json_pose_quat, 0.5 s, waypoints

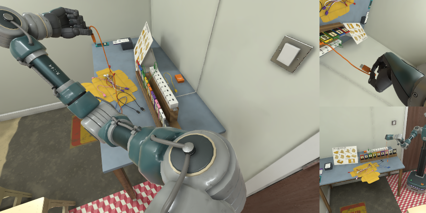R 531 -460 1322, -65 -73 -20, 76 -65 -9, 0, tips 17 37 107, 19 52 109, 7 44 68, -10 42 61, -22 40 55. Base. Head -64 47. Camera 89 -76 1514, 29 -61 -73, -90 -43 0
{"arm": {"position": [0.531, -0.460, 1.322], "rotation": [0.231, 0.691, 0.350, -0.589], "gripper": 0.000, "thumb": [0.017, 0.037, 0.107], "index": [0.019, 0.052, 0.109], "middle": [0.007, 0.044, 0.068], "ring": [-0.010, 0.042, 0.061], "little": [-0.022, 0.040, 0.055]}, "base": [0.000, 0.000, 0.000], "head": [-1.123, 0.820]}

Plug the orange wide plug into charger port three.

{"arm": {"thumb": [0.018, 0.042, 0.104], "index": [0.020, 0.046, 0.106], "little": [-0.022, 0.040, 0.056]}}
